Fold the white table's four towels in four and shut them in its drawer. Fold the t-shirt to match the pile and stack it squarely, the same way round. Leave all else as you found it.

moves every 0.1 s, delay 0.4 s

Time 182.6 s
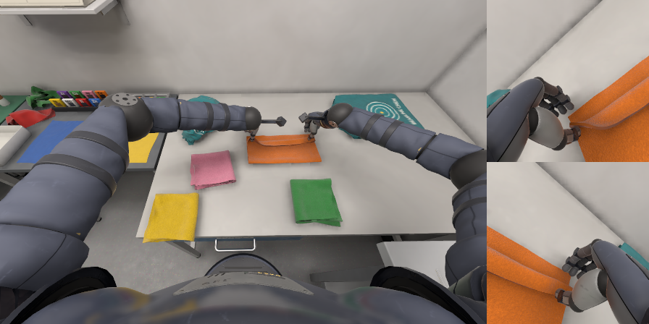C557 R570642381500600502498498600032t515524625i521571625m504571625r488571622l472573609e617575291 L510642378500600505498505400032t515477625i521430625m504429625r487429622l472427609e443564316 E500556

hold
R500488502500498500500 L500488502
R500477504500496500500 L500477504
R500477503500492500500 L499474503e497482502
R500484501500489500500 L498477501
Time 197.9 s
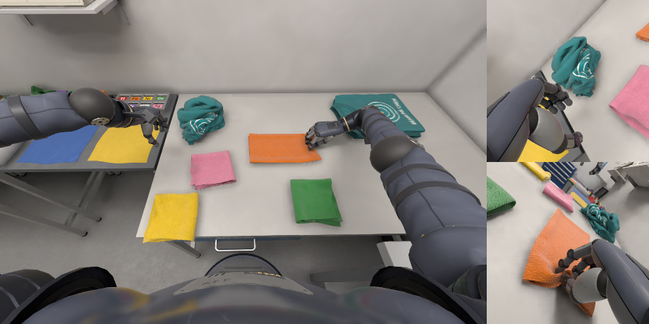C557 R575651370471596500404471498000t518549619i530557624m503556623r488555622l472557610e587583308 L434610345500600500484500401046t515484625i521422626m504422625r487422622l472420610e372543267 E500556

Rt505526483i496475489
hold
Rt505527483i497474488
R499498500m501488496e518502492
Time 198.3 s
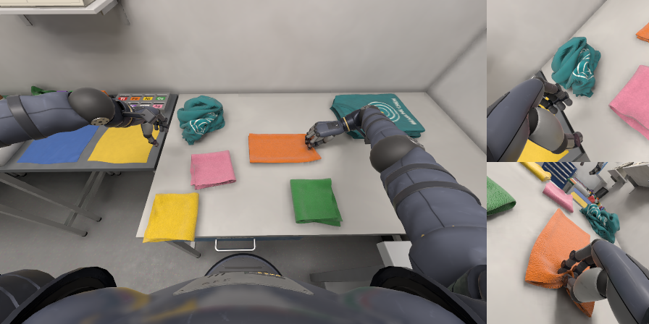C557 R575651370471596500404471498000t515550619i523559626m503557624r488553622l472555610e587583308 L434610345500600500484500401046t515484625i521422626m504422625r487422622l472420610e372543267 E500556

R496493500500500499500m501488495e532504484
R494488498r500499499l500499500e532502483
R492479500500500499500t505528482i496473488
R489476499500500498500
R486476500r500499500
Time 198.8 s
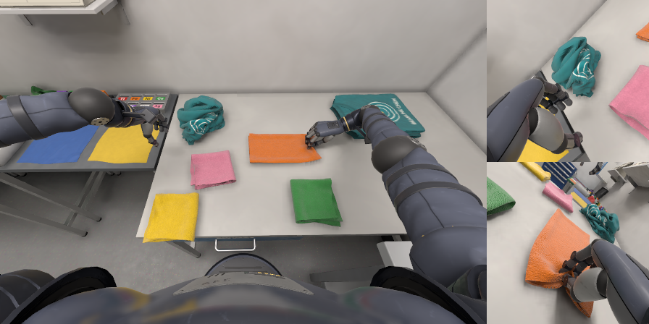C557 R575650370471596500404471498000t516550620i523559626m503557624r488552622l472554610e590583306 L434610345500600500484500401046t515484625i521422626m504422625r487422622l472420610e372543267 E500556

R485478499500500499500i496473487m503487495
R484478499500500498500l500499500
R483479499
R482481499500499499500m501487494
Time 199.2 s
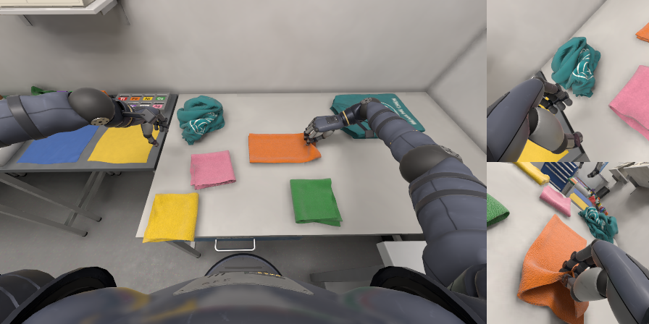C557 R571643370473596499404473498000t515550620i523560626m502557624r488551621l472553610e602582300 L434610345500600500484500401046t515484625i521422626m504422625r487422622l472420610e372543267 E500556

R481483499500499498500
R479484499
R482488500500500499500
R491494500
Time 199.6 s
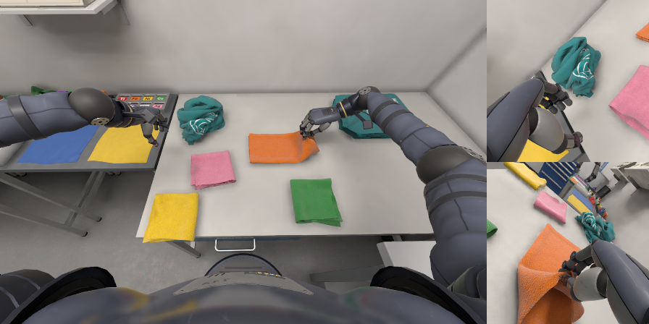C557 R564633369476597499403476498000t516550620i524559626m504557625r488550621l472552610e607580298 L434610345500600500484500401046t515484625i521422626m504422625r487422622l472420610e372543267 E500556

hold
hold
hold
hold
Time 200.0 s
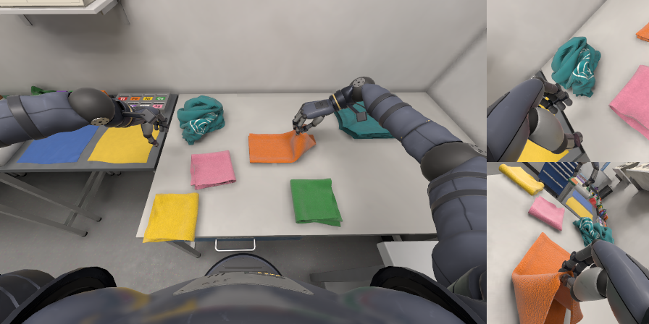C557 R556627369478598499402478497000t516550620i524559626m504557625r488550621l472552610e608577298 L434610345500600500484500401046t515484625i521422626m504422625r487422622l472420610e372543267 E500556

hold
hold
hold
hold
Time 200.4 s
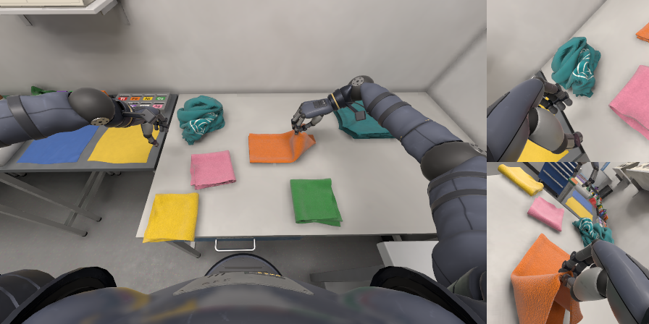C557 R555627369478598499402478497000t516550620i524559626m504557625r488550621l472552610e608577298 L434610345500600500484500401046t515484625i521422626m504422625r487422622l472420610e372543267 E500556

R509506500
R519512501500500501500e501500499
R522516501500500502500
R520517501500500502500
R518519500500500502500
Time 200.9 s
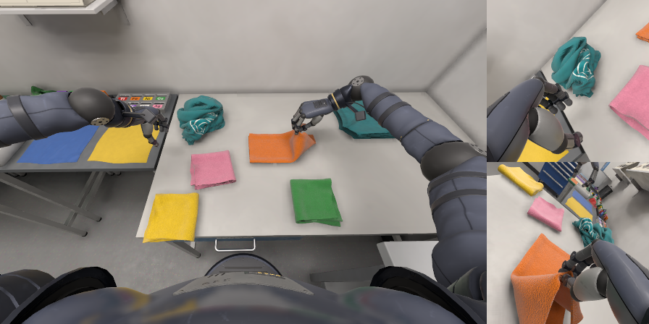C557 R556627369478598500402478497000t516550620i524559626m504557625r488550621l472552610e608577298 L434610345500600500484500401046t515484625i521422626m504422625r487422622l472420610e372543267 E500556

R517521500
R515522500500500501500
R515522500500500501500
R516523500499500499500
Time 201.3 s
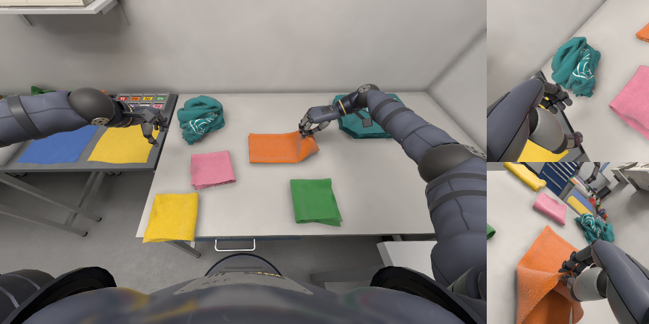C557 R564634369475597499403475497000t516550620i524559626m504557625r488550621l472552610e607579298 L434610345500600500484500401046t515484625i521422626m504422625r487422622l472420610e372543267 E500556

R517522501500501497500
R511513501
hold
hold
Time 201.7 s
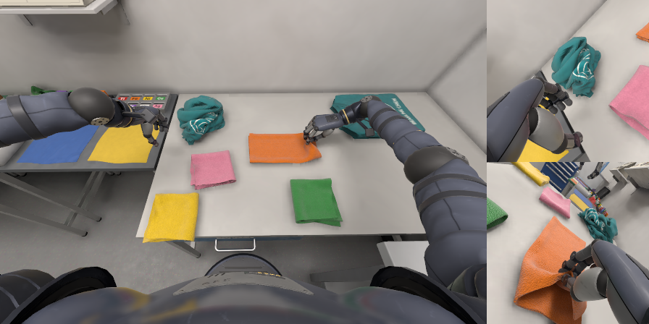C557 R572644370473596499404473497000t516550620i524559626m504557625r488550621l472552610e603582299 L434610345500600500484500401046t515484625i521422626m504422625r487422622l472420610e372543267 E500556

hold
R501499500
R502498500t503519489i496479491m501491496r500502500l500503500
R503497499500500499500t500495500i497496497m500503499r500512501l500511500
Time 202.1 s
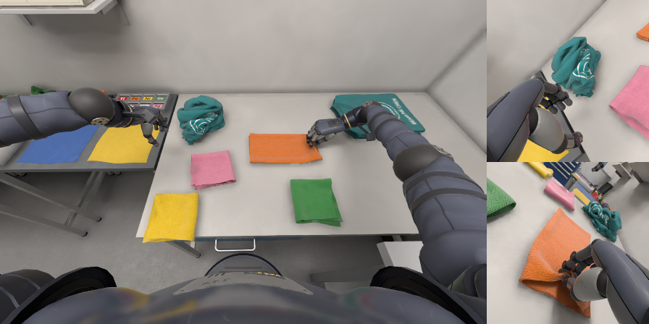C557 R575648370476597500403476498000t516550620i524559626m504557625r488550621l472552610e599584302 L434610345500600500484500401046t515484625i521422626m504422625r487422622l472420610e372543267 E500556

R504496499500500498500t499486504i496499499m500502500r500509500l500509500
R504496499500500498500t498475504i496508499m500512500r500511500l499513500
R503496499500500498500t499479505i497503499m501506501r500504500l501505500
R502496498t499479502i498512499m501514501r500510500l500510500
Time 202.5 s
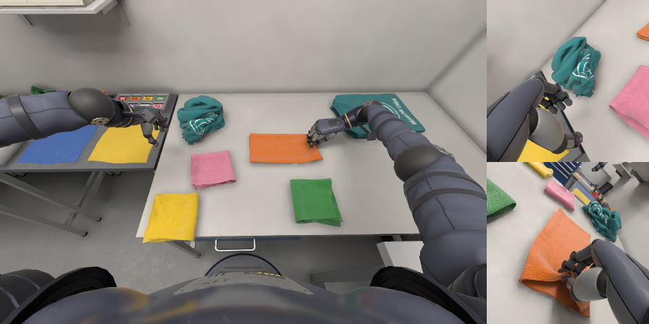C557 R576648370476597500403476498000t517549620i526559626m504557625r488552621l472553610e599583302 L434610345500600500484500401046t515484625i521422626m504422625r487422622l472420610e372543267 E500556

R502496498500501499500t500496500i498505499m501507500r500505500l501504500
R502495498500502500500t500493500i498513499m501515500r500511500l500511500
R502495497500502500500t500500499i498506499m501508500r500504500l500504500
R502495497500503500500t500495500i498509499m501511500r500507500l500507499
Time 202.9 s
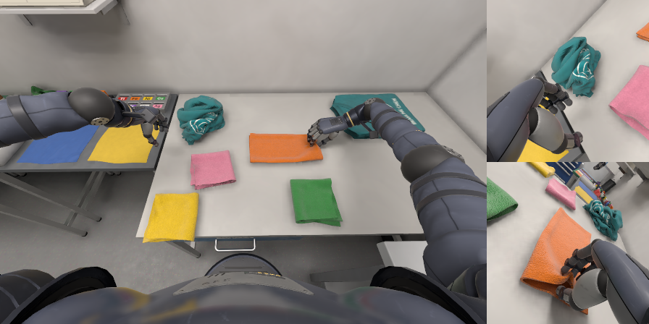C557 R577646370479598500402479498023t515527625i521565625m504565625r488563622l472566610e602582300 L434610345500600500484500401046t515484625i521422626m504422625r487422622l472420610e372543267 E500556

R501494498t500496500i498505499m501508500r500505500l500505499
R501494498500502500500
R501494497500502500500t500497500i499501500r500503500
R501496497i499498500m501501501
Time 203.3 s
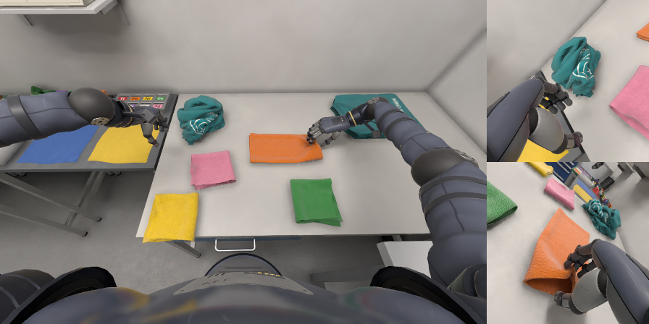C557 R578644369480598500402480501042t515521624i520578625m504578625r487573622l472575610e606582298 L434610345500600500484500401046t515484625i521422626m504422625r487422622l472420610e372543267 E500556

R500497498500501501500i499497501m501500501
Ri499495501m502498501
Ri499495500m502498501
Ri499494500m501498501
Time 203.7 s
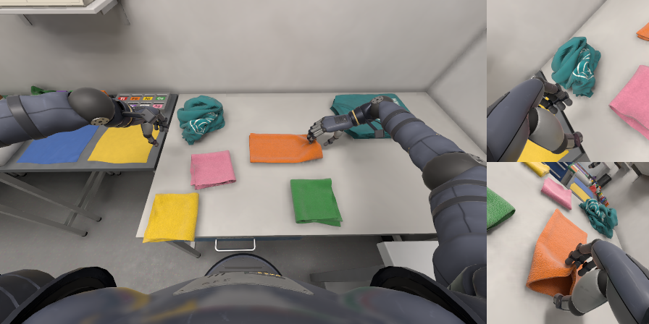C557 R579642367480598501402480503052t515517624i520584624m504584624r487578622l472580609e610581295 L434610345500600500484500401046t515484625i521422626m504422625r487422622l472420610e372543267 E500556

Ri499495500m501498501
Ri499496500
Ri499496500
Rm501500500
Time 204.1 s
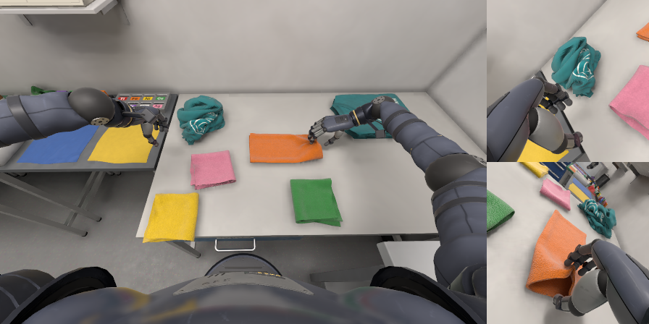C557 R579641367479598501402479504049t515516624i521580625m504580625r487578622l472580609e611581294 L434610345500600500484500401046t515484625i521422626m504422625r487422622l472420610e372543267 E500556

R500499500
Rm501501500 L500502500
Re504500500 L500506500e500505500
R500499500e506503499 L500511500e500510500
Ri499498499m501502500e506508498 L500514500e500514500
Re506510498 L500516500e500516500
Ri499499499e506511498 L500517500e500518500
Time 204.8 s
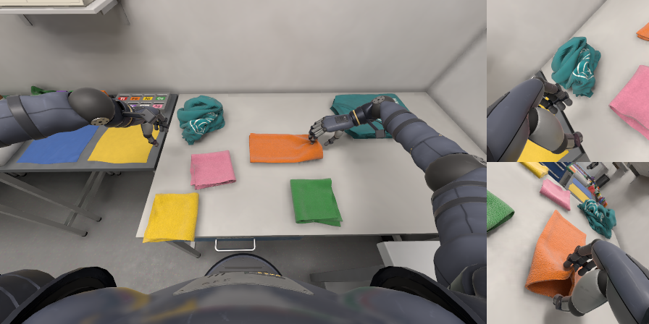C557 R579641367479598501402479504046t515516624i521577626m504577625r487578622l472580609e611581294 L434610345500600500484500401046t515484625i521422626m504422625r487422622l472420610e372543267 E500556

Ri499499500e505511498 L500517500e500518500
Re504509499 L500516500e500517500
R500500500m501502501e503508499 L500513500e500514500
R500501500e502507499 L500510500e500510500
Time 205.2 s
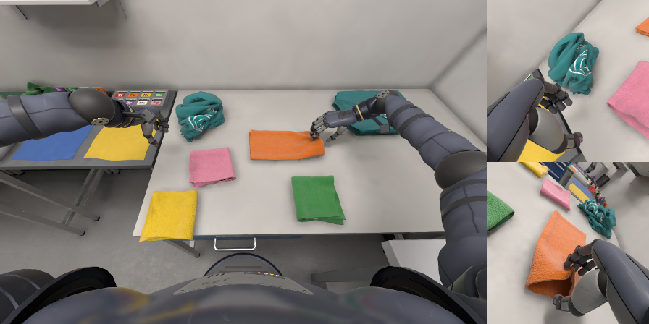C557 R579635367479598501402479504046t515516624i521577625m504577625r487578622l472580609e614578293 L434610345500600500484500401046t515484625i521422626m504422625r487422622l472420610e372543267 E500556

L500506499e500507500
Le500502500
R500500499
L500500500
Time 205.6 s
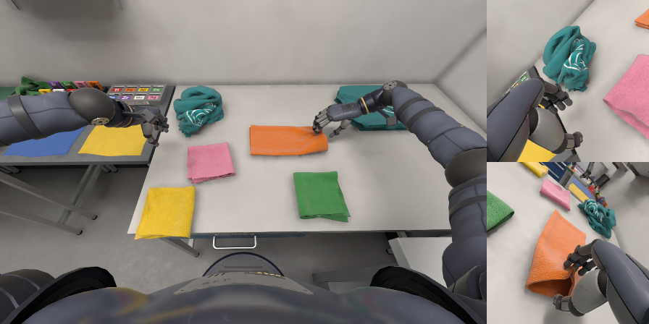C557 R579628367479598501402479504047t515516624i521578625m504578625r487578622l472580609e616575292 L434610345500600500484500401046t515484625i521422626m504422625r487422622l472420610e372543267 E500556

hold
hold
L510500502500504500500
Rm500502500 L521501505501508499500
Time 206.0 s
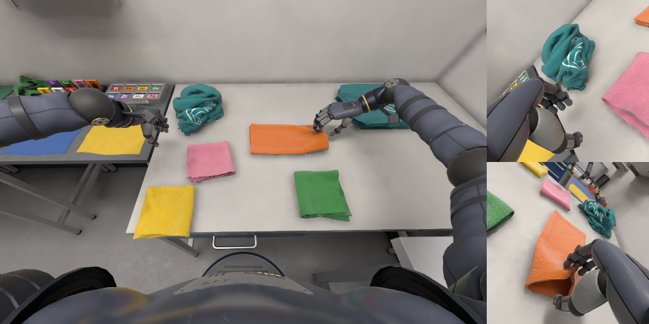C557 R579626367479598501402479504047t515516624i521578625m504578625r487578622l472580609e616575292 L434610345500600500484500401046t515484625i521422626m504422625r487422622l472420610e372543267 E500556

L531501508502512499500
L537501509502516499500i500501500m500501500
L540502510502517499500e518495527
Rm501502500 L539503510502517499500t500499500r500501500l500501500e518495526
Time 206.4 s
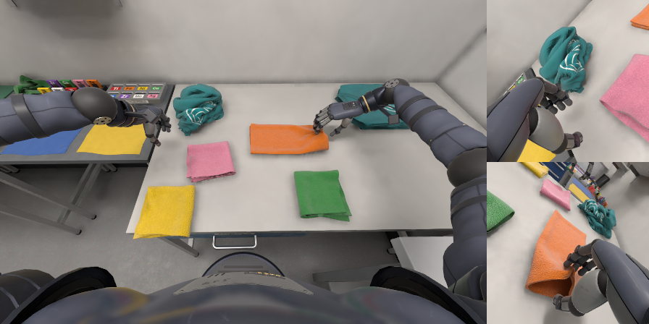C557 R579626367479598501402479504047t515516624i521578625m504578625r487578622l472580609e616575292 L437610346501600500480500402046t515484625i521422626m504422625r487422622l472420610e373543269 E500556

L538503510502517498500e519498525
L538504509502517498500e521499525
Ri500497500 L537505509503517498500e521499523
L536505509503517498500
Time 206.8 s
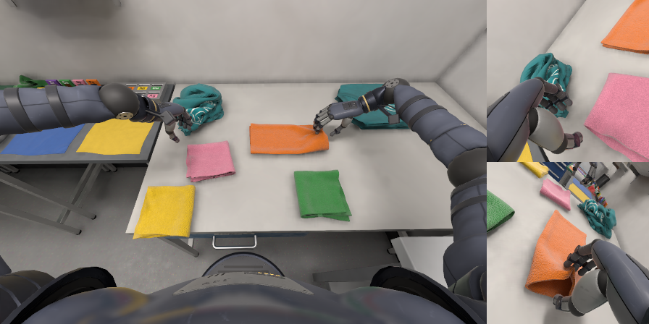C557 R579626367479598501402479504047t515516624i521578625m504578625r487578622l472580609e616574292 L453611350502600502458503409045t515484625i521423626m504423625r487422622l472420610e378541279 E500556

L535505509502516499500
L534505509502516499500
L534506509502517498500
L535506509502517497500
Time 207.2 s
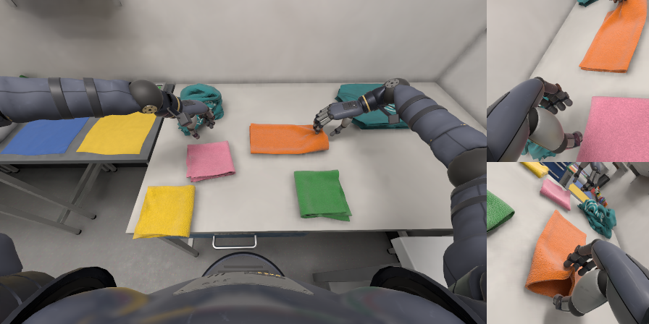C557 R579626367479598501402479504047t515516624i521578625m504578625r487578622l472580609e616574292 L470613355505600505436507424045t515483625i521423626m504423625r487423622l472421610e387540290 E500556

Ri499498500 L536508510502517497500
Rm500502501 L537510510501517498500
L537512510501517498500
L537513510502517497500e532529514
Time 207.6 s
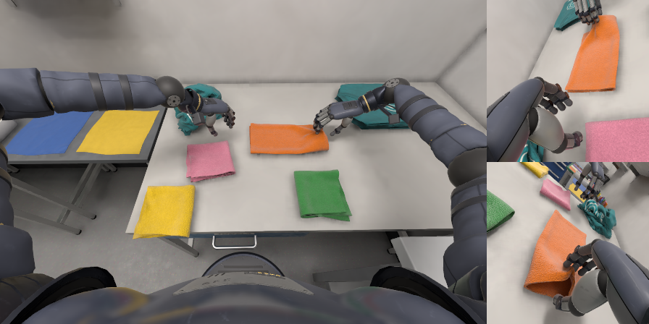C557 R579626367479598501402479504047t515516624i521577626m504578625r487578622l472580609e616574292 L485615359509599505419510443045t515483625i521423626m504423625r487423622l472421610e398543300 E500556

Ri499498499 L532515508502517497500
L526518507501517497500
L517523505501516498500
Rm501501500 L510525503502513498500
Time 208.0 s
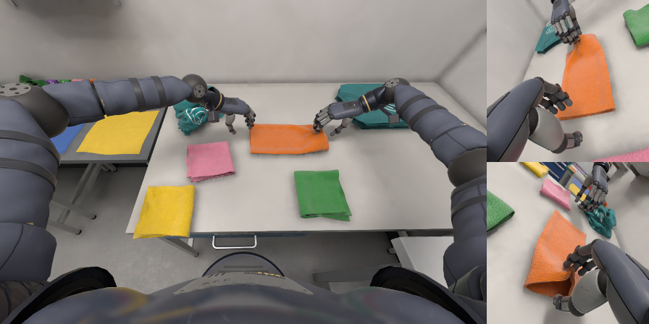C557 R579626367479598501402479504047t515516624i521578626m504578626r487578622l472580609e616574292 L502620364514599504407514465045t515483625i521423626m504423625r487423622l472421610e409555308 E500556

L504525501501508498500
L501523500
L500514500
Ri499499500
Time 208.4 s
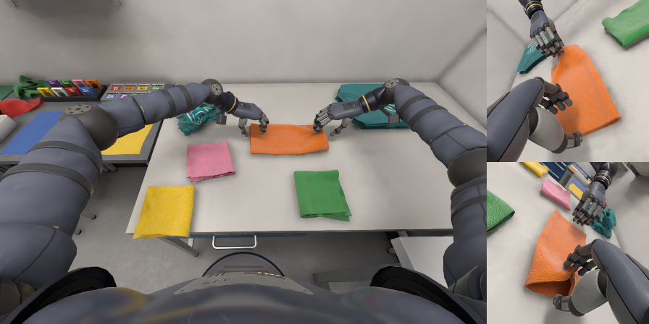C557 R579626367479598501402479504047t515516624i521577625m504578626r487578622l472580609e616574292 L512629367518598501402518489045t515483625i521423626m504423625r487423622l472421610e424569312 E500556

hold
hold
Lt500498500i500503500m500503500r500503500l500503500
L499504500500500499500t501493499i500504499m500502499r500506500l500506500
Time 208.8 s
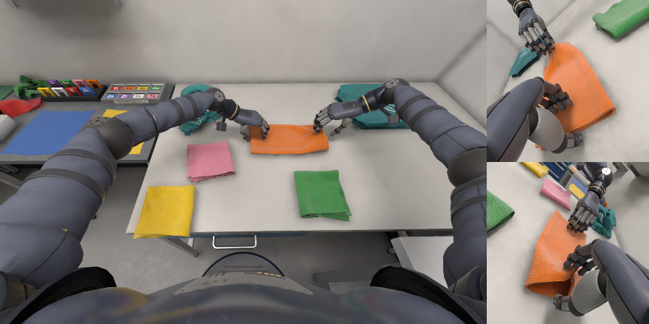C557 R579626367479598501402479504047t515516624i521577625m504578625r487578622l472580609e616575293 L513636367519598501402519494044t515482624i521423626m504423625r487423622l472421610e429576311 E500556

L499504500500500498500t502479496i500511498m500506499r500506500
Ri499499501 L499504500500500497500t502473493i499513497m500507498r500505500l501504500
L500502500500500496500t503468488i499518496m500510498r500504500l501504500
L499500500501499496500t503470485i499519494m500512497r500505500l500505500
Ri499499500 L498500500501499496500t503479489i500516495m500511497r500506500l500506500
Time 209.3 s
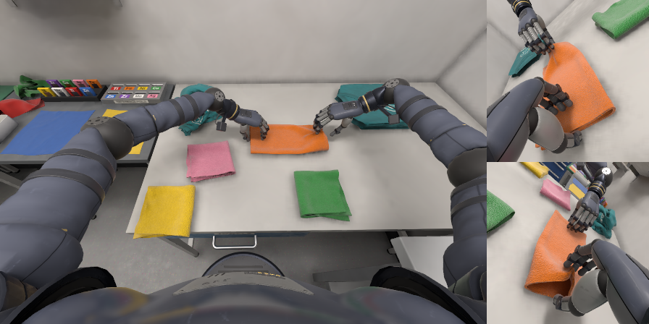C557 R579626367479598501402479504047t515516624i521577625m504578625r487578622l472580609e616575293 L513636367519598501402519494041t515481624i521426625m504425625r487425622l472424610e429576311 E500556

L499500500500500496500t502481491i500518494m500509498r500506500l500506500
Ri499499499m500500499 L499500500500500495500t503481490i500519493m500508498r500505500l500505500
L499500500500500495500t502480489i499521493m500508498r500505500l500505500
L499501500500500495500t502479488i499522492m501509497r500504500l500504500
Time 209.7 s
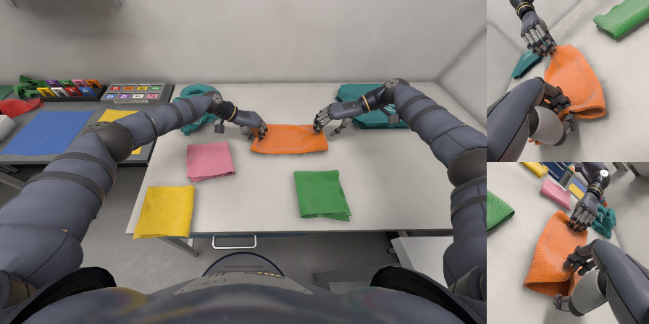C557 R579626367479598501402479504047t515516624i521578626m504579626r487578622l472580609e616574292 L513637367524597501403524494003t517454617i520437623m504435623r487432622l473430610e427578310 E500556

Rm501500500 L499501500500500495500t502478488i499523492m501509497r500504500l500504500e497505496
L499501500501500495500t503477487i499524491m501509497r500503500e497505497
L499501500501500494500t503476486m500510496l500502500
L499501499500500494500t503475485i500525490m500510496r500503500l500503500
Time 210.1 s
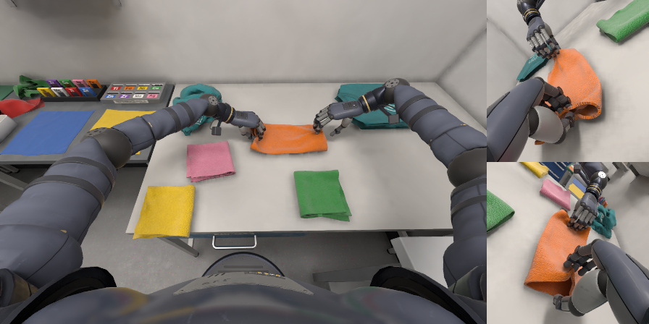C557 R579626367479598501402479504047t515516624i521577625m504578625r487578622l472580609e616574292 L512636367531595502405531494000t518452618i521437624m504439623r487438622l472436610e426582308 E500556

L499500500500500494500i503525490m500510496
Rm501499500 Li502526490
Ri500500501 Lt501475485m501508497r500502500l500502500
Ri500501500 Li497527489
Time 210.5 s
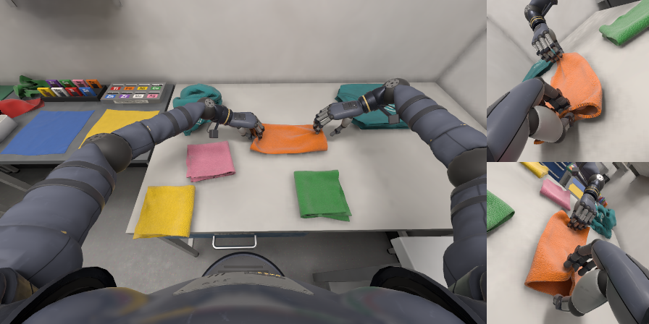C557 R579626367479598501402479504047t515516624i521577625m504578625r487578622l472580609e616574292 L512637367539592503408539494000t516452619i517437625m504441624r487442622l472440610e425585307 E500556

Lt503474484m501508497r500502500
Rm501499500 Li501528488l500501500
Lt500474484m500507497r500502500l500502500
Lt499473483m500506497
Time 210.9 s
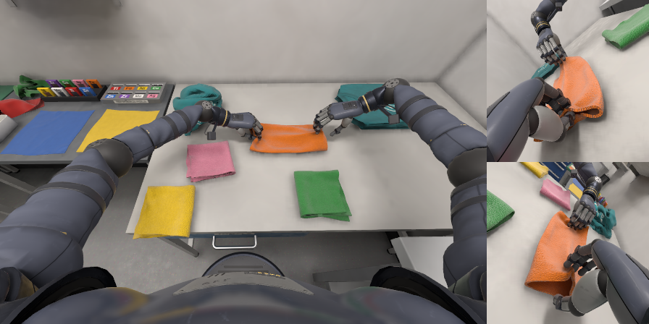C557 R579626367479598501402479504047t515516624i521577625m504578625r487578622l472580609e616574292 L512636367544590503410544494000t518451619i518438626m504445623r487445622l472443610e424587306 E500556

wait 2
R501501502i499502500m501500500r500501500l500501500 Li496529488
R503503503500499500500t500498500i499503500m500502500r500503500l500503500
R505504504500498500500i499504500 Lr500501500
R507504505500498499500t500497500i499504500m500502500l500503500 Lm500506497l500501500
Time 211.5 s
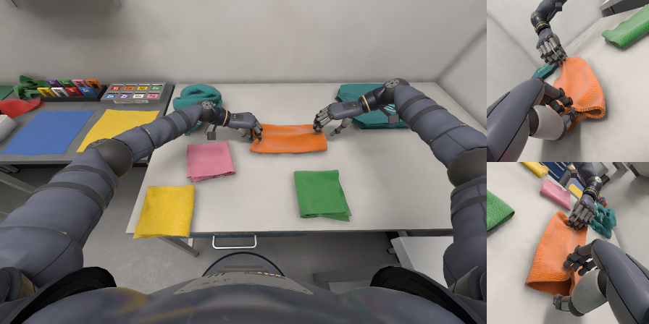C557 R579626367479598501402479504047t515516624i521577625m504578625r487578622l472580609e616574292 L512636367544590503410544494000t522450619i524437626m504448622r487448622l472446610e424587306 E500556

R507502503i499503500r500501500 Li499530487
R507501501499499500500t501498500i499503500m501501500r500502500 Lt501472482
R509500501
R510499501t500498500i499503500m501501500l501502500
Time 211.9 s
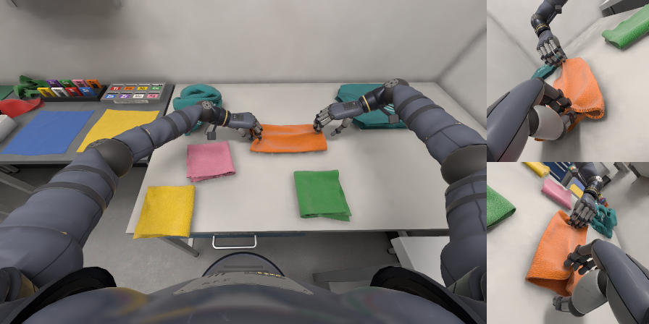C557 R581627369479598501402479502051t514514624i521580625m504581625r487581622l472582609e614575294 L512636367544590503410544494000t520451619i521437627m504449622r487448622l472446610e424587306 E500556

R510498501i499501500
R510498501r500501500 Lr500501500
R508498500i501499500m500499500
R506499500i501498500m499499500
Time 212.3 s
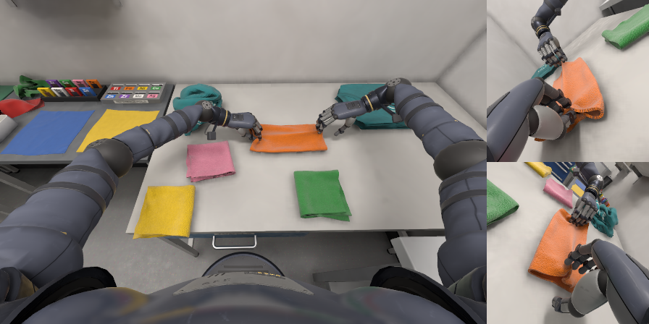C557 R584628369479598500402479501057t515512624i521584625m504584626r487582622l472584609e611574297 L512636367544590503410544494000t520450620i521437627m503449622r487449622l472447610e424587306 E500556

R503499500
hold
hold
hold
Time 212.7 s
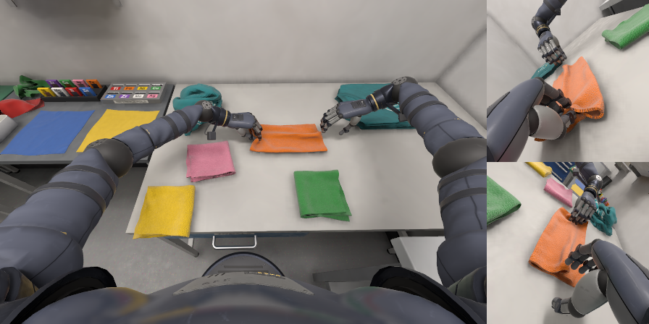C557 R588627370479598500402479501058t515511624i521584625m505583625r487583622l473586609e610574298 L512636367544590503410544494000t520450620i521437627m503449622r487449622l472447610e424587306 E500556

L500500500500500501500t500475485i499528488m501505498r500499500
L499499500500500503500t498490495i500518493m501499500r500495500l500496500
L499498499500500504500t495510503i500506498m501492503r500492500l500491500
L498497500499500505500t494516505i500503499m501491503r500491500
L497497500499500505500t493524504i499497498m500485502r500491499l501492500
L497498500500500505500t495518503i500499499m500492501r500495500
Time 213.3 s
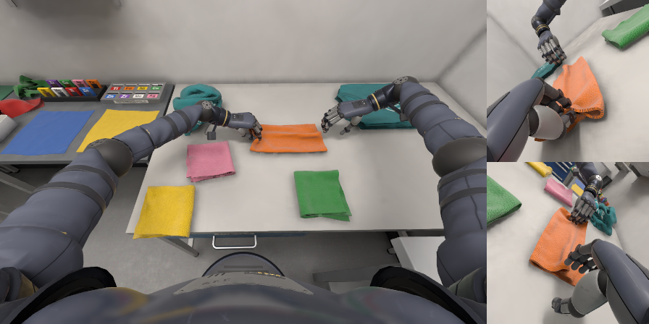C557 R588627370479598500402479501057t515511624i521583625m504583626r487583622l473586609e610573298 L512636367543590503410543494000t520450620i521437627m503449622r487449622l472447610e424587306 E500556

L496499500500500505500t497523501i500491500m500490500r500490500l501492500
L494499500500500506500t498517501i500496500m500498500r500495500l500495500
L493499500500500506500t499522500i500491501m500493500r500490500l500491500
L493499500500500505500t500515500i500496500m500498500r500496500l499495500
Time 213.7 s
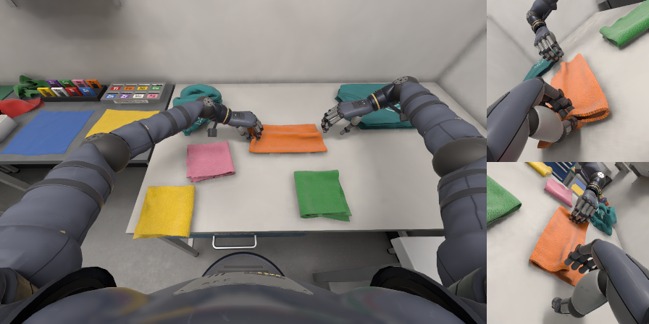C557 R588627370479598500402479501057t515511624i521583625m504583626r487583622l473586609e610573298 L511635367537593502407537494008t516462623i521439625m504439625r487440622l472438610e424583307 E500556

L492497500499500505500t501516499i500493500m500494500r500493500l500492500
L491494500499500505500m500495500
L491491500500499505500t502507499i500496500r500496500l500495499e493485502
L492489499500498503500t501499500e492485502
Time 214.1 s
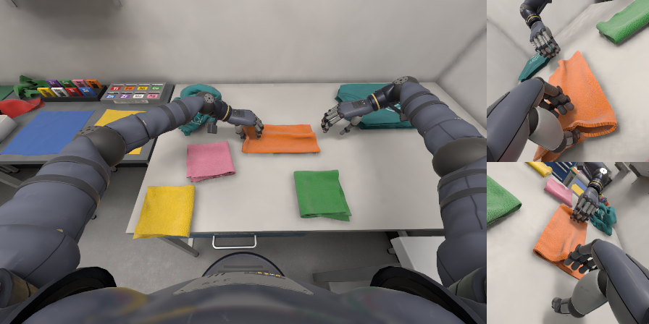C557 R588627370479598500402479501057t515511624i521583625m504583626r487583622l473586609e610573298 L509634367529596502404529494033t513480624i521432625m504431625r487431621l473430610e423579308 E500556

L492488499500497502500t501490501
L493488498500497502500t500488501
L493486498500497502500
L493486497499496501500
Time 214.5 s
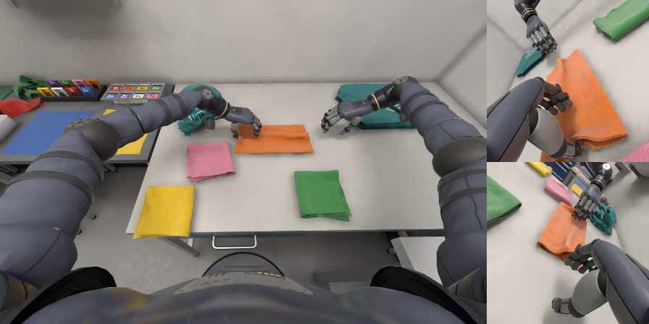C557 R588627370479598500402479502057t515511624i521583625m504583626r487583622l473586609e610573298 L505632367521598501403521493055t514495623i521425625m504425625r487424621l473422610e421574309 E500556

L495488498499497501500
L496492498500498501500
hold
hold
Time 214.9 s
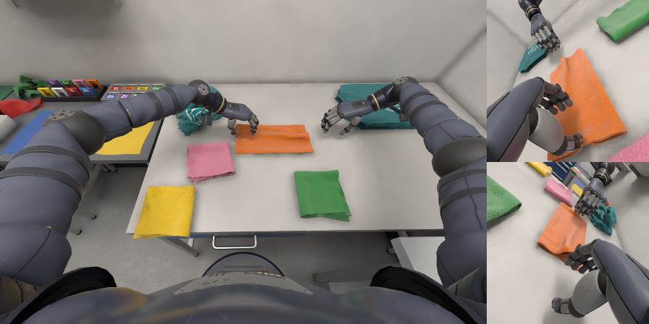C557 R588627370479598500402479501057t515511624i521583625m504583626r487583622l473586609e610573298 L502626366518598502402518488044t515484624i521424625m504424625r487424622l472421609e415568309 E500556

hold
R496498499500500499500 L495496499500496500500
R490496498t500501500r500499500l500499500 L489491499500492500500
R485494497501499498500i500499500m500499500 L483486497500488501500
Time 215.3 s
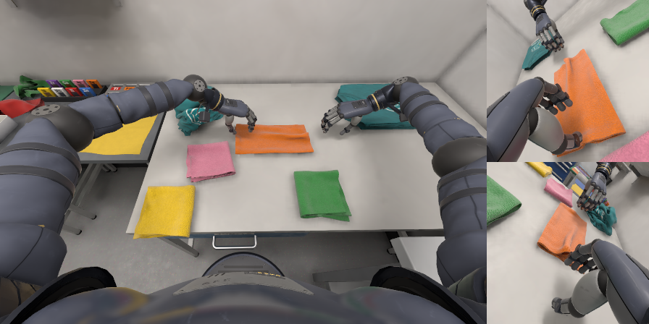C557 R588627370479598500402479501057t515511624i521583625m504583626r487583622l473586609e610574298 L500623365517599503403517485044t515483624i521424625m504424625r487424622l472421609e413566308 E500556

R482494497501498497500i500499500l500498500 L478484496499485501500e477474491
R482495497500499497500t500505500i500497500m500498500r500499500 L475484495499483501500
R482496497500499497500t500502500i500498500r500498500 L474485495500483501500
R482498497500499497500t500505500i500497500m500498500 L473486494500484501500
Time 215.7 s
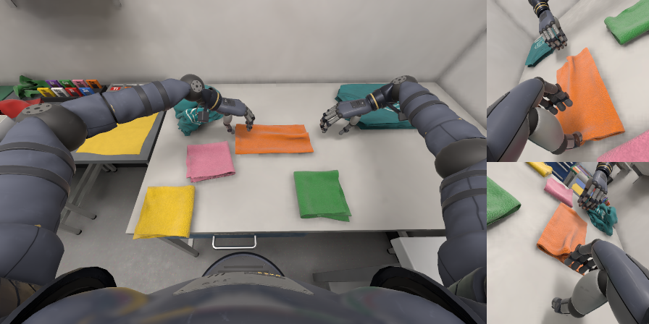C557 R586627369480598499402480501057t515511624i521583625m504583626r487583622l473585609e611573296 L498621365517599503404517479044t515483624i521424625m504424625r487424622l472421609e410564307 E500556

R482498497500499497500t500500499i500499500m500499500l500499500 L471485493499483501500
R482499497500499497500t500499500m500499500 L469486493498483501500
R481500497t500499500m500499500r500499500l500499500 L468487492498483502500e482477481
R480502497500500498500e501499501 L466488491498483502500e481481479
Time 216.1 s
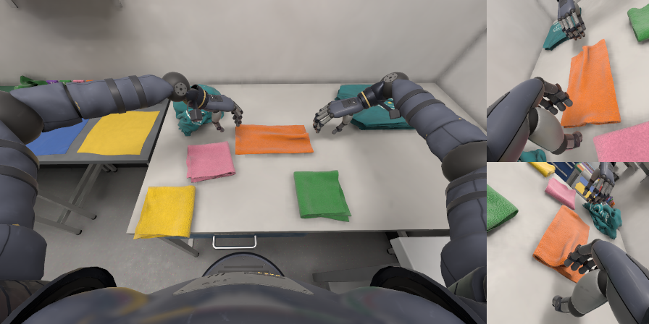C557 R579625368485599500401485499052t515514625i521581625m504581626r487582622l473583609e614573295 L487615363514599507411515456044t515483624i521424625m504424625r487424622l472421609e399553302 E500556

R479504496500500497500i500499500r500498500l500499500 L465487490498484502500e479488476
R479504497500500497500m500499500r500499500 L462488489498484502500e478494474
R480506497500500497500r500499500l500498500 L460489488498483501500e478497472
R484507497500500497500t500505500i500497500m500498500 L460490487498483501500e479497470
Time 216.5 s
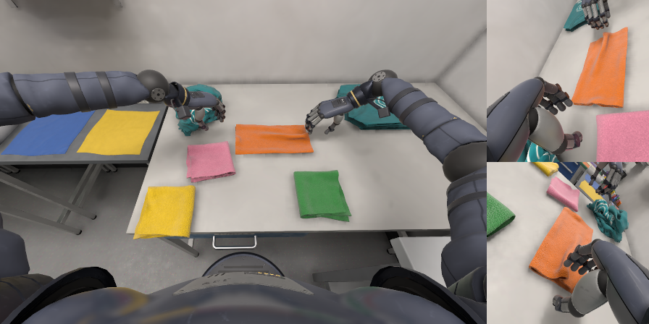C557 R571624367489599500401489498051t515514624i521580625m504580626r487581622l473582609e614573295 L474609360510599508425513435044t515483624i521424625m504424625r487424622l472421609e390542293 E500556

R488508498500500498500t500501500i500499500m500499500 L460490487498484502500
R494509499 L459491487497484502500
R498510499500500499500 L459492486496484502500
R500513500 L459494485496484502500
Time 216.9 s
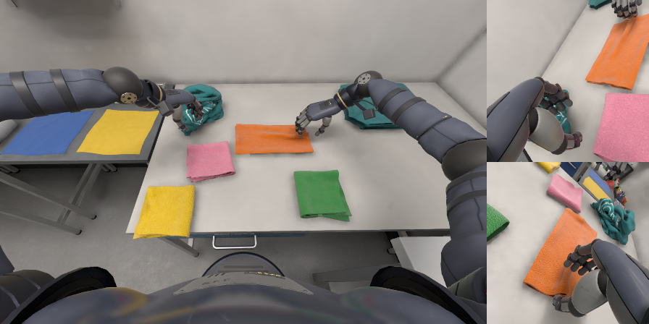C557 R562626365494600500400494498050t515514624i521579625m504579626r487579622l473581609e613573296 L457603355506599508444510418044t515483624i521424625m504424625r487424622l472421609e380539281 E500556

R500515500 L460495485496484502500
R500513500 L467496488496487501500
R500509500 L477497491497492501500
L489499495498496501500
